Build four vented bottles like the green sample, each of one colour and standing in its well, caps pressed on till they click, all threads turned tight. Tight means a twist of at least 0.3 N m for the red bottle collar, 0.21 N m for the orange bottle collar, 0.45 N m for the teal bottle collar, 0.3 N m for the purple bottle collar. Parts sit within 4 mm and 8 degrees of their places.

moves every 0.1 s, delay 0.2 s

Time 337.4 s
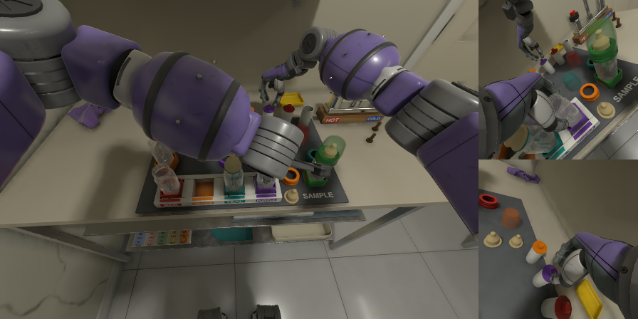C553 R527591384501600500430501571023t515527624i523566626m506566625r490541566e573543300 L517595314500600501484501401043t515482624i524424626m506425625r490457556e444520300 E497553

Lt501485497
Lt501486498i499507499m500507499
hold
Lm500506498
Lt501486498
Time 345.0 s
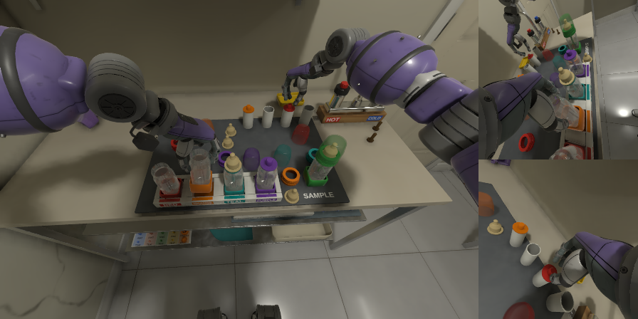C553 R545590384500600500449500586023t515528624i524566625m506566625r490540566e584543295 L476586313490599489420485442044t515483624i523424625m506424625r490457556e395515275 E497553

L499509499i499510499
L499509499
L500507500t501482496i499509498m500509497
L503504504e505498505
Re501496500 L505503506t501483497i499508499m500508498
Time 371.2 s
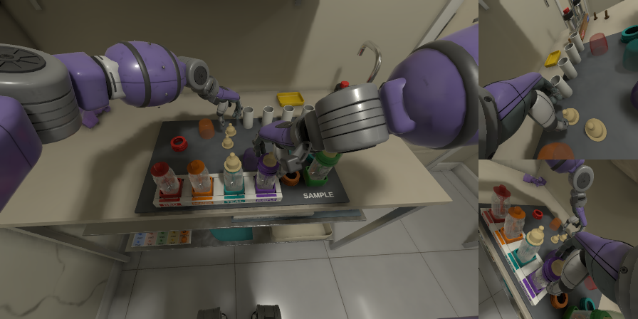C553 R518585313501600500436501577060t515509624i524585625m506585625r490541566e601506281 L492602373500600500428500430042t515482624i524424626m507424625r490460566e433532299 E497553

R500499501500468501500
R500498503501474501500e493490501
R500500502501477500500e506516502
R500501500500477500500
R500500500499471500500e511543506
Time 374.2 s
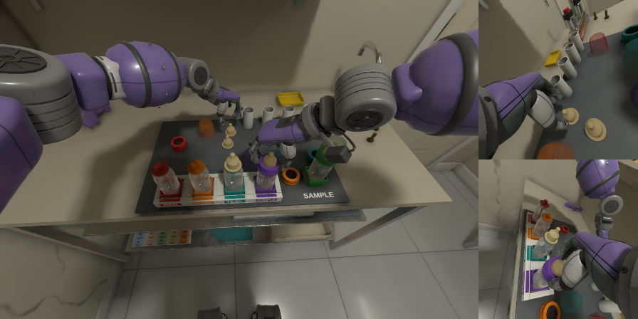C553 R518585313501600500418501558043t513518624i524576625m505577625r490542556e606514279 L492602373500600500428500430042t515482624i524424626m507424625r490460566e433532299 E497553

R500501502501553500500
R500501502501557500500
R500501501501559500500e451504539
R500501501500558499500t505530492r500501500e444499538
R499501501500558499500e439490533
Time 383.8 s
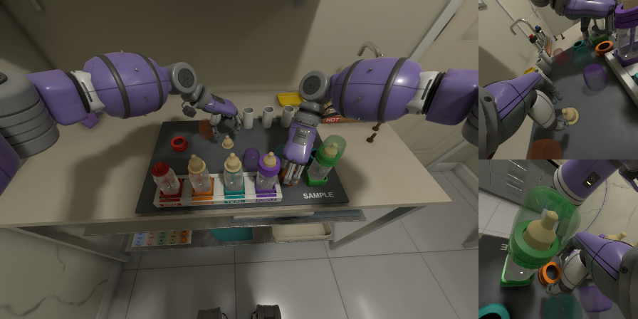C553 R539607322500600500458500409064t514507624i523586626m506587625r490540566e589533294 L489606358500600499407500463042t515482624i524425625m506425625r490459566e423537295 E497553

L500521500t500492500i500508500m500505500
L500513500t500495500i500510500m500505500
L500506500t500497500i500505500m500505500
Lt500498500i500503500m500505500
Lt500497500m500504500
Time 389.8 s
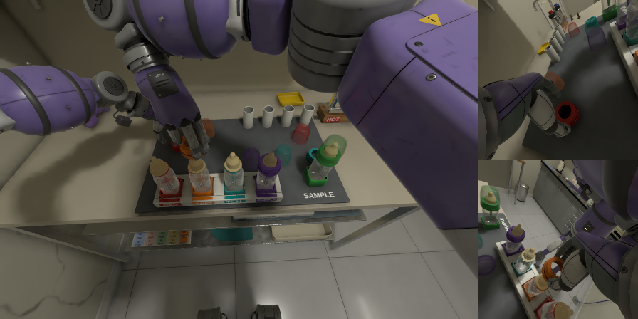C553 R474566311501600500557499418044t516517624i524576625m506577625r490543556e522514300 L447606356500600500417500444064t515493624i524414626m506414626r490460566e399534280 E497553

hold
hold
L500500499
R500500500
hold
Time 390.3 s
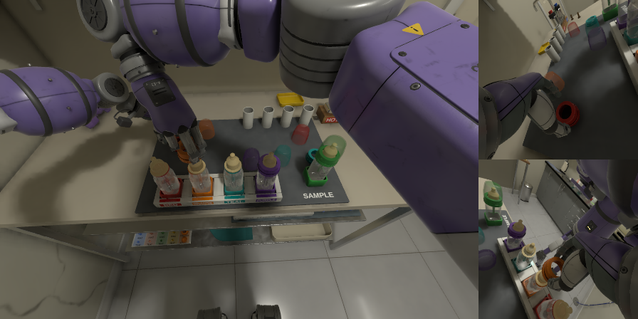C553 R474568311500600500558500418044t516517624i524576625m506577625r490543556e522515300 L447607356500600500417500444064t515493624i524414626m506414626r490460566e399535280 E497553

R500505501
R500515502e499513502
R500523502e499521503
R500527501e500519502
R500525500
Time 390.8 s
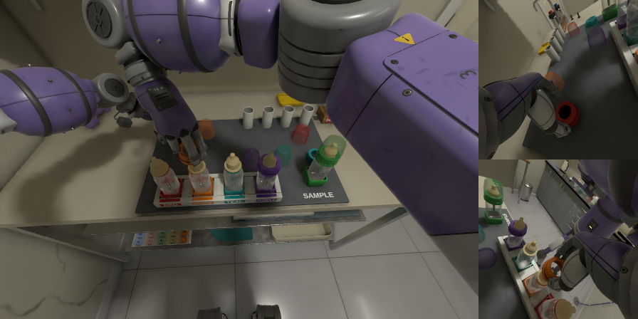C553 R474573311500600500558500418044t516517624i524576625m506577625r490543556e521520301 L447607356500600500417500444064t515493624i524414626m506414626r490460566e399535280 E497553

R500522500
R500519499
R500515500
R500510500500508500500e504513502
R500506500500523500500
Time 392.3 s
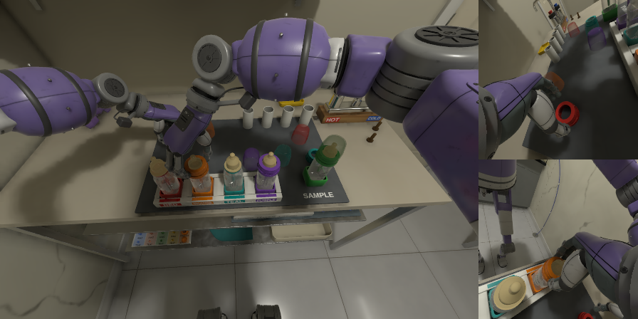C553 R474585311501600501414501449044t516517624i524576625m506576625r490543556e562527305 L447607356500600500417500444064t515493624i524414626m506414626r490460566e399535280 E497553

R500502500500539501500t502523495
R500502499500537500500
R500502499500534500500i498489499e498473496
R500502499500534500500e501499500 Le500499500
R500502499500535500500e504524503
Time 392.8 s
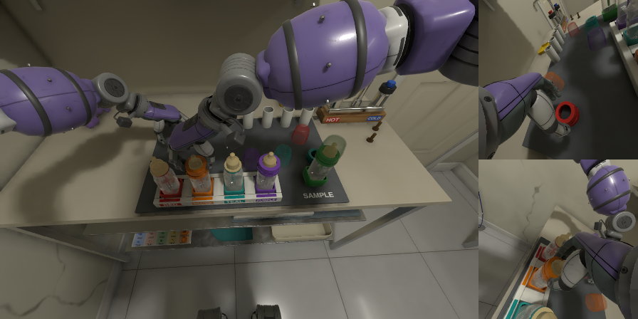C553 R474585311501600500402501517044t516517624i524576625m506576625r490543556e567511302 L447607356500600500417500444064t515493624i524414626m506414626r490460566e399535280 E497553

R500502500500543500500e496532506 Le500501500
R500502501500551500500 L500500501
R499502500501557500500
R499502500501558500500e452507507
R499502500501557500500
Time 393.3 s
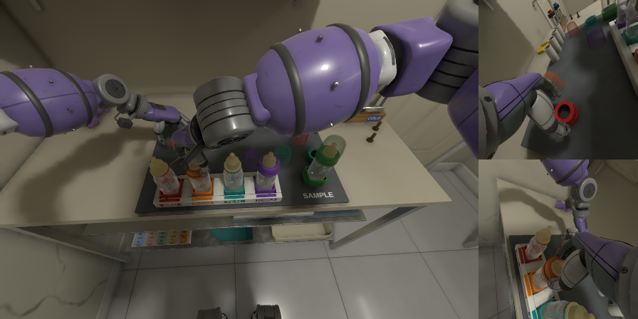C553 R474585311501600499443501582044t515517624i524576625m506577625r490543556e561521305 L447607356500600500417500444064t515493624i524414626m506414626r490460566e399535280 E497553

R500502500501557500500e444502501
R500502500500557499500t502522496i499490499e446502498
R499502500500556499500
R499502500500551499500
R500502500501542499500t503521496i498491498m500490498
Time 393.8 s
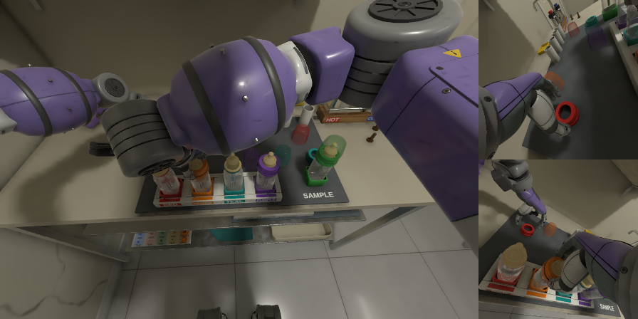C553 R474585311499600500538501593044t515517624i524576626m506577625r490543556e536524305 L447607356500600500417500444064t515493624i524414626m506414626r490460566e399535280 E497553

R500502499501525499500t504520496
R500502499500510499500t504519496m500491498
Rm500490498
Rt503522495i499489498m500489497
Rt502518497i499491499m500491498
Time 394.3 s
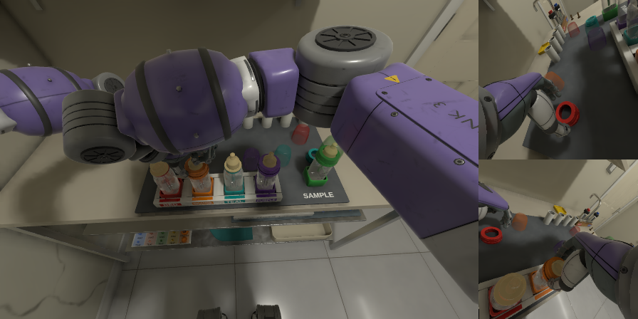C553 R474585311500600500570500571044t515518624i523577625m506577625r490543556e528528303 L447607356500600500417500444064t515493624i524414626m506414626r490460566e399535280 E497553

R500502500500501500500t501506500i500497500m500497500e499497500
R500502500500502500500t500499500i500501500m500501500e499496500
R499502500500501500500t500499500i500501500m500501500
R499501500500499500500t500498500i499502500m500502500
R500501500500496500500t500498500i499502500m500502500
R500500500500492500500t500494500i500506500m500505500r500499502
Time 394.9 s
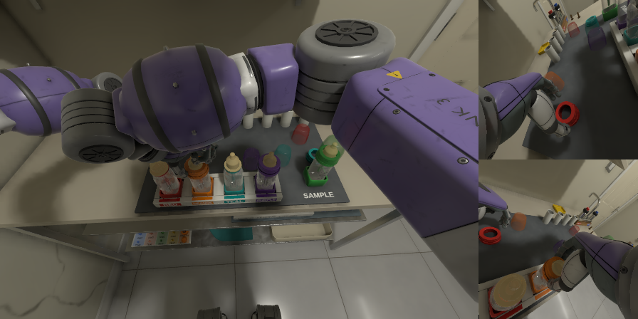C553 R474585311500600500571499570048t515516624i524578625m506579625r490543556e528527303 L447606356500600500417500444064t515493624i524414626m506414626r490460566e399534280 E497553

R501500500500480500500t500494500i500507500m500506500r500499505
R501499501500468500500t500496500i500504500m500504500r500498506e521485504
R501499501499456500500m500501500r500499506e530478504
R501499500499450500500i500499500r500499505
R501499500499445500500e546485502
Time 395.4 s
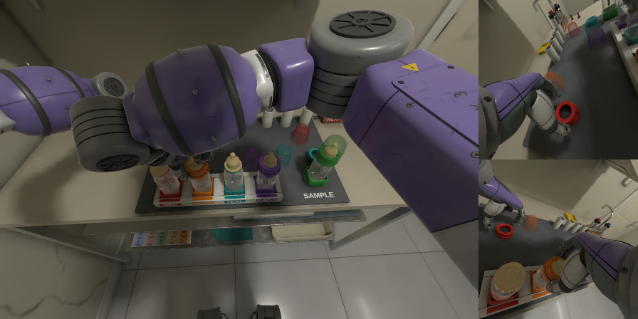C553 R474585311500600500543499590060t515510624i523585625m506585625r490541562e536522305 L447606356500600500417500444064t515493624i524414626m506414626r490460566e399534280 E497553

R500499500500445500500
R500498500500444500500e552491497
R500499500499444501500
R500499500499447501500e541494493
R501500500499449501500
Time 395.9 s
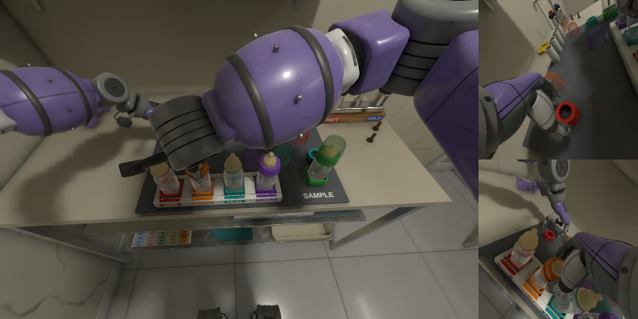C553 R474585311501600500450500587060t515509624i523584625m506585625r490540566e560517304 L447607356500600500417500444064t515493624i524414626m506414626r490460566e399535280 E497553

R500499501499455500500e517486494
R500498502499462501500
R499499502500465501500
R500502501500465501500e503524503
R499500501500463500500e502545505
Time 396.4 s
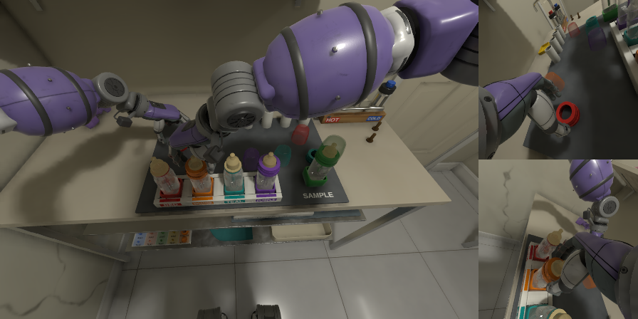C553 R474586311501600500403501524060t515509624i523584625m506585625r490540566e568514302 L447607356500600500417500444064t515493624i524414626m506414626r490460566e399535280 E497553

R500500500499461500500e495552505
R500499500500456500500
R500501500500451500500
R500501500500446500500
R499500500500445500500t500501500i501499500m500499500e449506505
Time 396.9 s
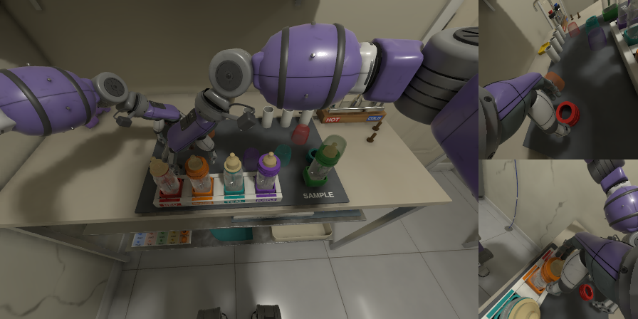C553 R474585311501600500410501456060t515509624i523584625m506585625r490540566e562532304 L446607356500600500417500444064t515493624i524414626m506414626r490460566e399535280 E497553

R499500500500450500500t500507500i501494500m500493500
R500500500500455500500t500512500i500488500m500488500
R500500500500469499500t500503500i500496500m500495500
R500500500501487499500t500508499i499497499m500498499r500500499
R500500500502508499500t501520497i499493499m500494498r500500497
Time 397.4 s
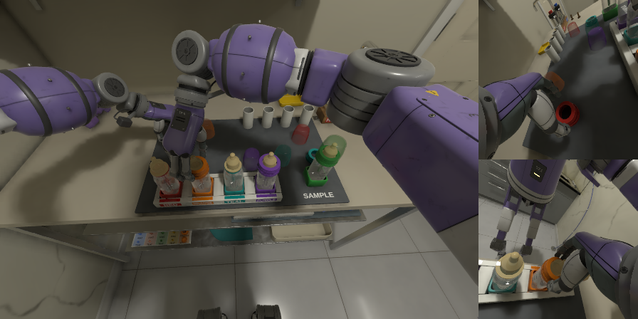C553 R474585311499600499475499403047t515515625i524577626m506577626r490540566e540535305 L447607356500600500417500444064t515493624i524414626m506414626r490460566e399535280 E497553

R501501501501527500500t501530493i499487498m500488496e528498502
R501501501501542500500r500500497
R501501501500551500500t503529492i498483497m500484496r500500497
R500501500500556500500e551493496
R500501500500558500500t504529492r500500497
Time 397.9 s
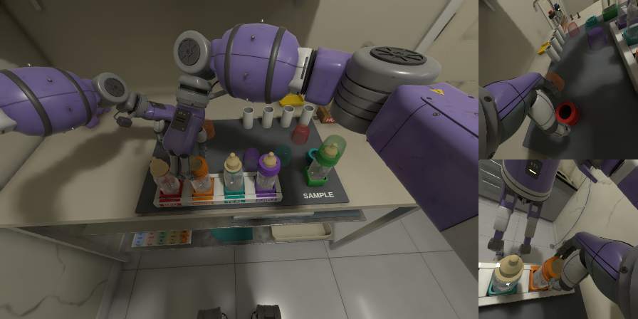C553 R474585311501600501443501418044t514519624i524577625m506578625r490540562e554534305 L447607356500600500417500444064t515493624i524414626m506414626r490460566e399535280 E497553

R500501500501553501500
R500501500501546501500r500501497e525474494
R500501500500543501500e513476496
R500501500500541500500
R500501499500539500500r500501499
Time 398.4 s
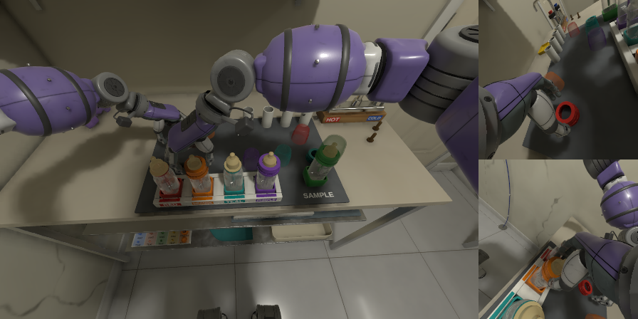C553 R474585311501600501400501495043t514518624i524576625m506577625r490541558e570524303 L446607356500600500417500444064t515493624i524414626m506414626r490460566e399535280 E497553

R500501500500541500500
R500501501500546501500
R499501501500551501500
R499501501500555500500
R499501501500558499500t505531492r500501499
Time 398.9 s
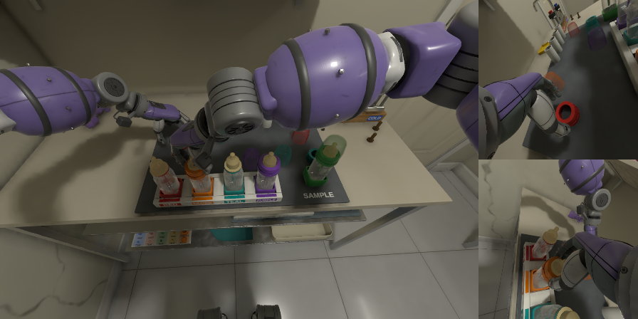C553 R474585311500600500423500564043t514518624i524576625m506577625r490542556e566523304 L447606356500600500417500444064t515493624i524414626m506414626r490460566e399534280 E497553

R499501501501558499500e446508505
R499501500501557499500e445506501
R499501500500558499500e443495497
R499501500500557499500e450495495
R499501501500546499500
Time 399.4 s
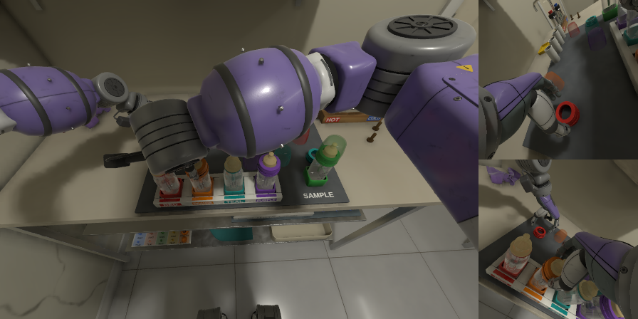C553 R474586311499600500511500599043t515518625i524576625m506576625r490543555e541527305 L447607356500600500417500444064t515493624i524414626m506414626r490460566e399535280 E497553

R499500500500532499500
R500500500500521499500t511530492i498486497
R500501500500514499500t513529492e489502497
R500500500500508500500t514528493i497487498m498485496
Rt515528493i497488498
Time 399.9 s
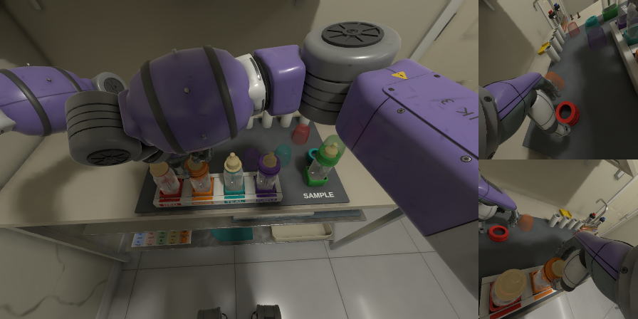C553 R473585311500600500567500575043t509518624i525575625m507577625r490543555e529528303 L447606356500600500417500444064t515493624i524414626m506414626r490460566e399534280 E497553

Rm499486496
Rt515527493m499486496
Rt512522495i497490498m499489497 L500501500
R500500500499496500500t505509499i499496499m499496499 L500505500
R500499500499491500500t499500500i500501500m500501500 L500511500
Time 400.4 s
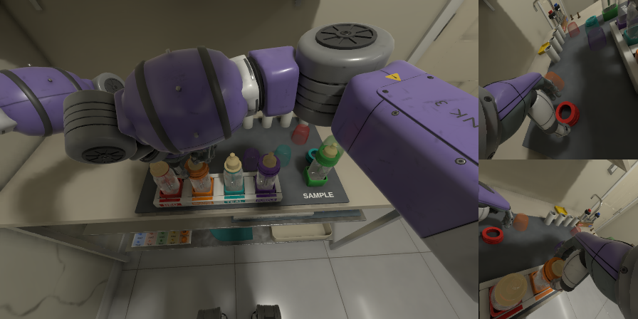C553 R473586311500600500569500572043t510518624i525575625m506577625r490543555e528528303 L447607356500600500417500444064t515493624i524414626m506414626r490460566e399535280 E497553

R500499500500493500500t500499500m500501500 L500514500
R500498500 L500515500t500497500i500501500m500502500
R500491500t500499500i500501500m500501500 L500511500t500491500i500507500m500508500
R500480501500500500500t500497500i500504500m500504500 L500507500t500488500i500511500m500512500
R504467502500497500500t503490500i500510500m500510500r500498505e506474500 Lt500499500i500502500m500501500
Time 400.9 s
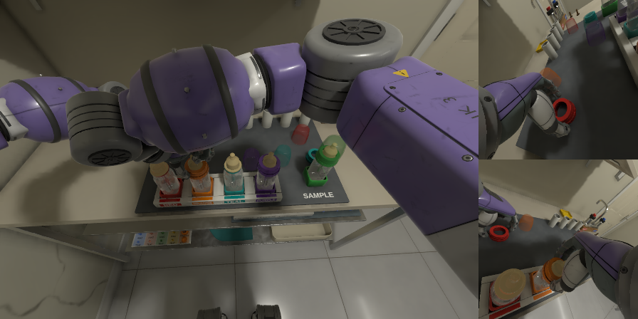C553 R474584311500600500562500578048t510515624i525577626m506579625r490543555e530526304 L447613356500600500417500444058t515490624i524416626m506417626r490460566e400538281 E497553

R512459504500493500500t504491500i499508500m500508500r500499505e518459500 Lt501492499i500503499m500504499r500500499
R531466510500483500500t504495500m500503500r500499505e544457501 Lt502481497i499507499m500508498r500500497
R550479517499473500500r500499506e574470500 L500499500t502471493i499514498m500515496
R563492521499466500500e595487494 L500490500t502472493i499515498r500500497
R569498523499463499500r500499504e606500483 L501480499t502471492i498517497m500516495r500500497
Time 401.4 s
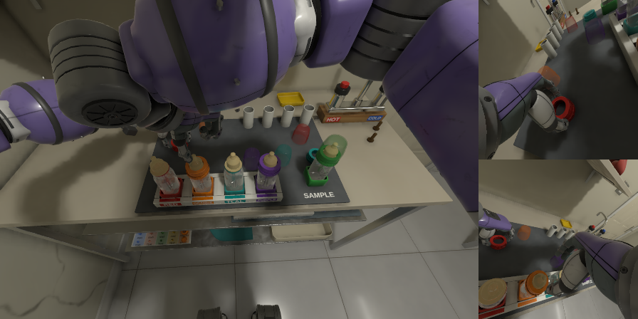C553 R485568315500600500544500590065t514507624i524586626m506587626r490541562e547510304 L447613356500600500417500444044t515481624i524421625m506423625r490460564e401539281 E497553

R569499522500462500500t501501500 L501460492
R568500521500462500500 L502446482t502473493i498515497m500515496r500500497
R567500521500463500500e589515443 L503440470t502476495i498514498m500513497e475465476
R565500521500464499500e570514441 L504443463t502479495i499512498m500511497r500499497e476466472
R562499521500466500500e553514446 L504450458t502481496i499510499m500510498
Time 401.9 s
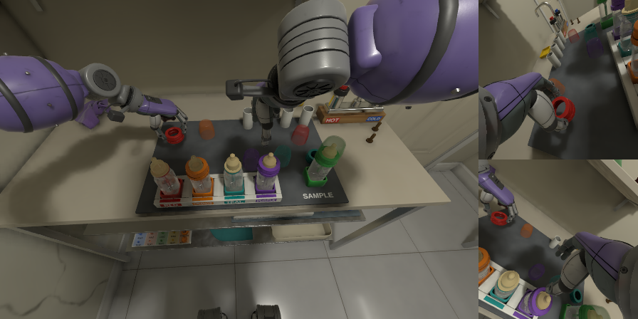C553 R519569327500600499478501598064t515507624i524586626m506587626r490540566e598515286 L447593349500600501417500444044t515482624i524422625m506423625r490460559e393527274 E497553

R558499520500468500500 L505456458t501483497m500509498r500499498
R556501520500469500500 L505462456i498509499r500499498
R554502519501469500500 L505466454r500499499
R554506518501469500500 L506468451r500499499
R544520514501474500500 L506478453
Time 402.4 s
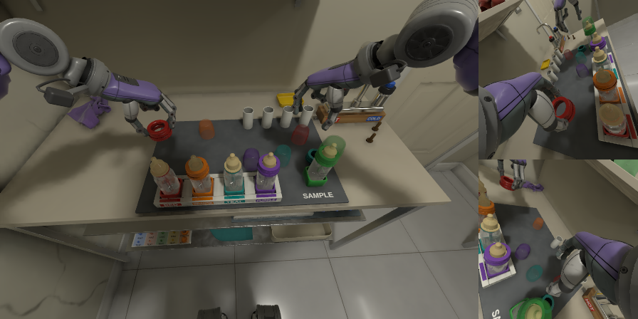C553 R549569337500600499429501571064t515507624i524586626m506587626r490540566e616521266 L450571327500600501417500444045t515482624i524422626m507424625r490458556e382517258 E497553

R532538511500481500500 L505488458t502481497
R517556507500489499500 L503501472
R507565503e496517507 L502509486
R501564500e496515507 L501510496
R500553500 L500504499e500498499
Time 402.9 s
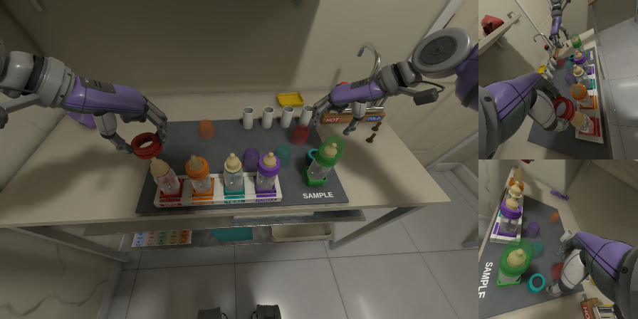C553 R563590342500600500412500548064t515507624i524586626m506587626r490540566e616529267 L452567310500600501417500444044t515482625i524422626m507424625r490457556e378519246 E497553

R500538499
R499523500 L500499500
R500512500
hold
R500500500
